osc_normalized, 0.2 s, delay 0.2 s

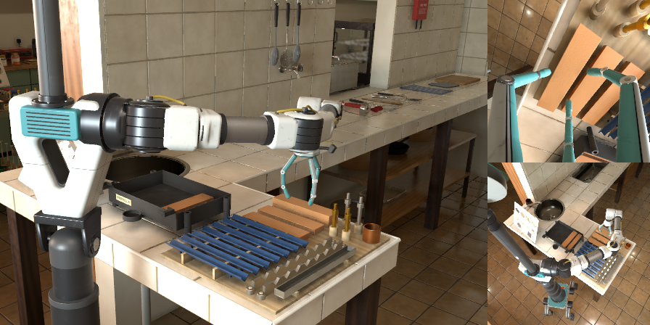R 590 -515 80, 0 0 -100, -87 49 0, 86, tips 0 -49 200, 43 25 200, -43 25 200. Base. Camera -1115 -669 743, 93 20 -31, 21 -98 2

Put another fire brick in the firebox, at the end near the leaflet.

[0.001, 0.011, -0.119, 0.000, 0.000, 0.000, 0.01, 0.000, 0.000, 0.000, 0.000, 0.000, 0.000, 0.000, 0.000, 0.000, 0.000, 0.000, 0.000]
